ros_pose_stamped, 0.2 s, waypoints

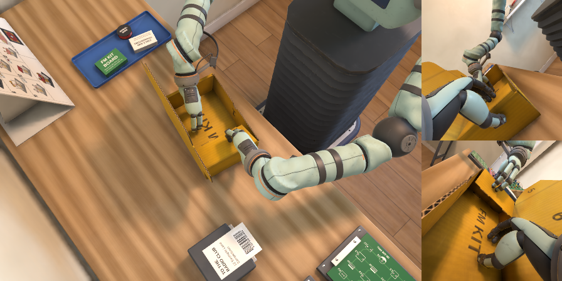R 546 -77 17, 10 6 -99, 52 85 10, 34, tips 13 16 104, 18 63 105, 3 63 105. L 527 76 72, -6 -30 -95, 12 95 -30, 37, tips 13 -15 105, 18 -64 105, 3 -64 105. Base. Camera 816 319 979, -25 -31 -92, -76 65 -1
right_pose: {position: {x: 0.5461, y: -0.0774, z: 0.0174}, orientation: {x: 0.270, y: 0.961, z: 0.041, w: 0.039}}
right_gripper: {position: 0.0343}
right_thumb: {thumb_x: 0.0131, thumb_y: 0.0159, thumb_z: 0.1042}
right_index: {index_x: 0.0179, index_y: 0.0629, index_z: 0.1053}
right_middle: {middle_x: 0.0030, middle_y: 0.0628, middle_z: 0.1049}
left_pose: {position: {x: 0.5267, y: 0.0756, z: 0.0724}, orientation: {x: -0.062, y: -0.986, z: 0.153, w: 0.020}}
left_gripper: {position: 0.0367}
left_thumb: {thumb_x: 0.0126, thumb_y: -0.0147, thumb_z: 0.1046}
left_index: {index_x: 0.0176, index_y: -0.0636, index_z: 0.1051}
left_middle: {middle_x: 0.0033, middle_y: -0.0643, middle_z: 0.1049}
base: {forward: 0.0000, left: 0.0000, turn_left: 0.000}

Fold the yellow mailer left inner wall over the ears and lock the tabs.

right_pose: {position: {x: 0.5470, y: -0.0781, z: 0.0057}, orientation: {x: 0.269, y: 0.961, z: 0.047, w: 0.040}}
right_gripper: {position: 0.0356}
right_thumb: {thumb_x: 0.0120, thumb_y: 0.0148, thumb_z: 0.1045}
right_index: {index_x: 0.0179, index_y: 0.0630, index_z: 0.1053}
right_middle: {middle_x: 0.0030, middle_y: 0.0624, middle_z: 0.1051}
left_pose: {position: {x: 0.5279, y: 0.0727, z: 0.0643}, orientation: {x: -0.063, y: -0.994, z: 0.084, w: 0.011}}
left_gripper: {position: 0.0366}
left_thumb: {thumb_x: 0.0131, thumb_y: -0.0151, thumb_z: 0.1045}
left_index: {index_x: 0.0177, index_y: -0.0633, index_z: 0.1050}
left_middle: {middle_x: 0.0033, middle_y: -0.0645, middle_z: 0.1056}
